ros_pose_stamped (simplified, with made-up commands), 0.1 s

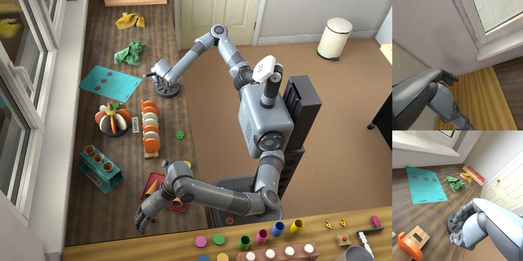R 523 -419 222, 2 1 -100, 10 -99 -1, 22, tips 16 28 123, 25 66 125, 6 66 125, -13 40 67. L 603 452 426, 0 0 -100, -91 -42 0, 96, tips 17 13 122, 29 -106 123, 6 -107 125, -18 -107 121. Base. Camera 566 969 1541, -12 -61 -78, -99 16 3
right_pose: {position: {x: 0.5230, y: -0.4194, z: 0.2216}, orientation: {x: -0.999, y: -0.051, z: -0.009, w: 0.005}}
right_gripper: {position: 0.0218}
right_thumb: {thumb_x: 0.0163, thumb_y: 0.0276, thumb_z: 0.1233}
right_index: {index_x: 0.0252, index_y: 0.0659, index_z: 0.1249}
right_middle: {middle_x: 0.0056, middle_y: 0.0659, middle_z: 0.1248}
right_ring: {ring_x: -0.0131, ring_y: 0.0401, ring_z: 0.0667}
left_pose: {position: {x: 0.6034, y: 0.4519, z: 0.4256}, orientation: {x: -0.843, y: 0.539, z: -0.001, w: 0.002}}
left_gripper: {position: 0.0960}
left_thumb: {thumb_x: 0.0169, thumb_y: 0.0126, thumb_z: 0.1220}
left_index: {index_x: 0.0291, index_y: -0.1060, index_z: 0.1235}
left_middle: {middle_x: 0.0056, middle_y: -0.1069, middle_z: 0.1246}
left_ring: {ring_x: -0.0180, ring_y: -0.1070, ring_z: 0.1210}
base: {forward: 0.0000, left: 0.0000, turn_left: 0.000}

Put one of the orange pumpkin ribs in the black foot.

right_pose: {position: {x: 0.5489, y: -0.3823, z: 0.1994}, orientation: {x: -1.000, y: -0.014, z: -0.003, w: 0.009}}
right_gripper: {position: 0.0216}
right_thumb: {thumb_x: 0.0164, thumb_y: 0.0275, thumb_z: 0.1233}
right_middle: {middle_x: 0.0056, middle_y: 0.0660, middle_z: 0.1248}
right_ring: {ring_x: -0.0131, ring_y: 0.0401, ring_z: 0.0668}
left_pose: {position: {x: 0.6033, y: 0.4518, z: 0.4257}, orientation: {x: -0.842, y: 0.539, z: -0.001, w: 0.001}}
base: {forward: 0.0001, left: 0.0000, turn_left: 0.000}
